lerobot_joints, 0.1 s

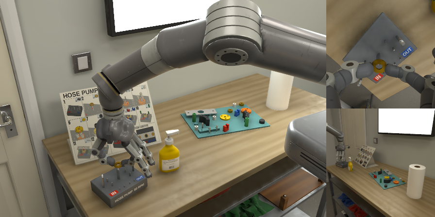R joints -80 66 -48 79 34 69 125, 466 504 930, 0 -1 -100, -55 -84 1, 18, tips 0 -24 158, 30 99 175, 0 17 160, -30 98 175. Torso joints 876. Base. Camera -308 716 1535, 80 -38 -46, -44 -90 -1
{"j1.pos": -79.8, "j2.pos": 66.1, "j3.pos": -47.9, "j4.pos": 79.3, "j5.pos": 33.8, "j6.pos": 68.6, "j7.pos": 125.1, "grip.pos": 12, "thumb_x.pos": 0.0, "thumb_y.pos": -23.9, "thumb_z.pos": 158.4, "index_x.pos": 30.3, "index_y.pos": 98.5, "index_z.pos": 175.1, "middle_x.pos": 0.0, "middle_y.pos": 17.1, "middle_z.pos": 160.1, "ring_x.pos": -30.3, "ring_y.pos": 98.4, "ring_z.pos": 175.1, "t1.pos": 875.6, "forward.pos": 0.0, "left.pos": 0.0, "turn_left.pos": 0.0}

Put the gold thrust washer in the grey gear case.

{"j1.pos": -79.9, "j2.pos": 66.0, "j3.pos": -47.7, "j4.pos": 79.8, "j5.pos": 34.4, "j6.pos": 67.6, "j7.pos": 124.6, "grip.pos": 2, "thumb_x.pos": 0.0, "thumb_y.pos": -18.3, "thumb_z.pos": 155.9, "index_x.pos": 30.3, "index_y.pos": 98.2, "index_z.pos": 175.2, "middle_x.pos": 0.0, "middle_y.pos": 9.1, "middle_z.pos": 156.8, "ring_x.pos": -30.3, "ring_y.pos": 98.1, "ring_z.pos": 175.3, "t1.pos": 875.5, "forward.pos": 0.0, "left.pos": 0.0, "turn_left.pos": 0.0}
